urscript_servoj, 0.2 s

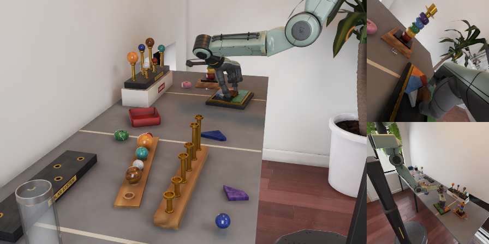R joints 17 17 65 -46 -103 92, 441 -274 43, -31 -5 -95, -42 -89 18, 25, tips 19 24 149, 20 84 150, 8 54 76, -13 52 68. Torso joints 835. Base. Camera 431 1057 452, 14 -91 -38, -99 -16 0
servoj([0.3003, 0.3027, 1.1430, -0.7966, -1.8031, 1.6049])
rq_move(199)
set_thumb([0.019, 0.024, 0.149])
set_index([0.020, 0.084, 0.150])
set_middle([0.008, 0.054, 0.076])
set_ring([-0.013, 0.052, 0.068])
set_torso([0.835])
set_base([0.000, 0.000, 0.0000])

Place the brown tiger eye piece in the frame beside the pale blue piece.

servoj([0.3001, 0.3041, 1.1362, -0.7949, -1.7979, 1.6097])
rq_move(232)
set_thumb([0.020, 0.036, 0.147])
set_index([0.021, 0.074, 0.148])
set_middle([0.008, 0.053, 0.076])
set_base([0.000, 0.000, -0.0001])
